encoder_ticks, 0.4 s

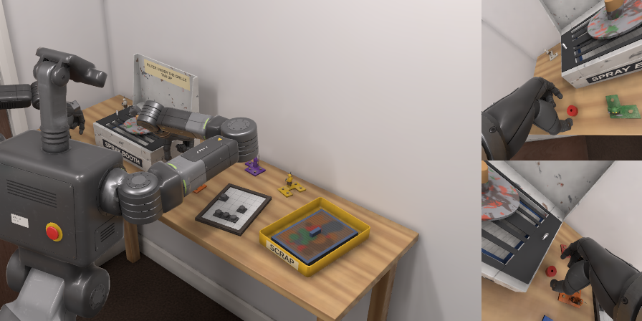R joints 103 23 -94 108 -124 94 -78, 517 -50 60, 0 0 -100, 96 -29 0, 33, tips 15 14 124, 15 80 125, 6 44 74, -10 40 66, -21 40 59. L joints 120 74 -115 120 62 -61 58, 491 327 60, 0 0 -100, -100 -5 0, 32, tips 15 -15 124, 15 -79 125, 6 -43 74, -10 -40 66, -22 -39 60. Torso joints 186. Base. Camera -887 -890 1087, 77 34 -54, 41 -91 1
3216,2311,974,3278,636,3117,1158,33,15,14,124,15,80,125,6,44,74,-10,40,66,-21,40,59,3417,2891,744,3419,2753,1355,2704,32,15,-15,124,15,-79,125,6,-43,74,-10,-40,66,-22,-39,60,186,0,0,2048

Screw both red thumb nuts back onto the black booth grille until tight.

3178,2309,942,3275,590,3091,1182,23,15,20,124,15,72,125,6,44,74,-10,40,66,-21,39,59,3358,2887,729,3414,2684,1400,2744,22,15,-20,124,15,-72,125,6,-43,74,-10,-40,65,-21,-39,59,186,0,0,2048
